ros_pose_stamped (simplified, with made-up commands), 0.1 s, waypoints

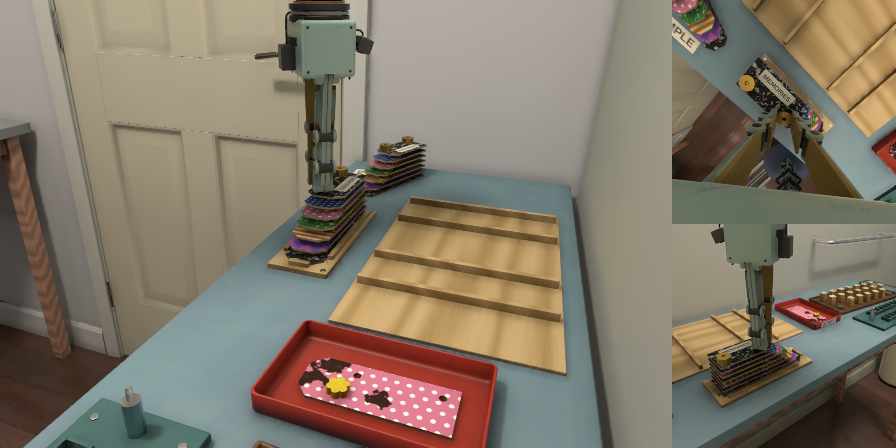R 498 538 1030, 0 0 -100, 59 -81 0, 27. Camera 808 -215 1302, -32 86 -41, 94 35 1
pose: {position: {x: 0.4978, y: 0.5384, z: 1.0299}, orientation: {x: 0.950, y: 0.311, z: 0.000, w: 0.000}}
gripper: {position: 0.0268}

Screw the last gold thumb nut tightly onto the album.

pose: {position: {x: 0.4978, y: 0.5387, z: 1.0303}, orientation: {x: 0.974, y: 0.227, z: 0.000, w: 0.000}}
gripper: {position: 0.0167}
